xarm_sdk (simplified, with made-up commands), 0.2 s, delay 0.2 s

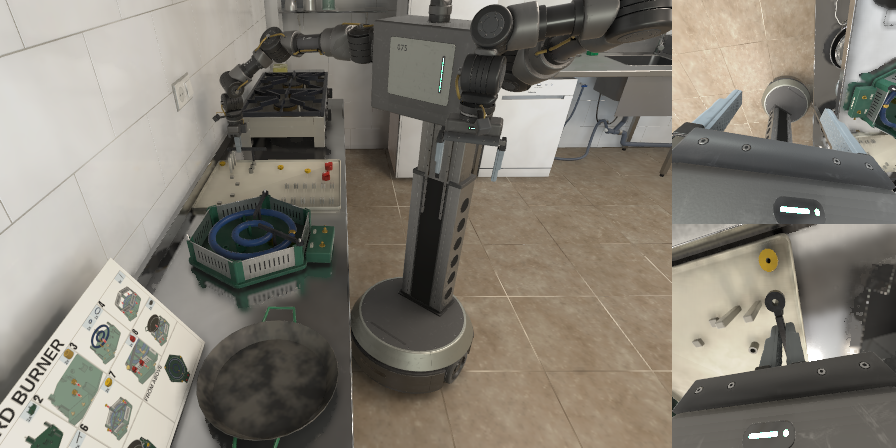R 272 -784 82, 0 0 -100, -74 -68 0, 7. L 418 323 383, 0 0 -100, 38 -93 0, 110. Base. Camera 1226 683 790, -61 -57 -54, -68 73 -1
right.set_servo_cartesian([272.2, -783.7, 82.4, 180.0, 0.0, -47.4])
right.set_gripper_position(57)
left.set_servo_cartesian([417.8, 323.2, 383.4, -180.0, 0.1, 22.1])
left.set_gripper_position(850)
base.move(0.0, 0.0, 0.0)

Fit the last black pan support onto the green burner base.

right.set_servo_cartesian([268.3, -772.5, 139.6, 179.9, -0.1, -47.4])
right.set_gripper_position(3)
left.set_servo_cartesian([417.8, 323.3, 383.4, -180.0, 0.1, 22.1])
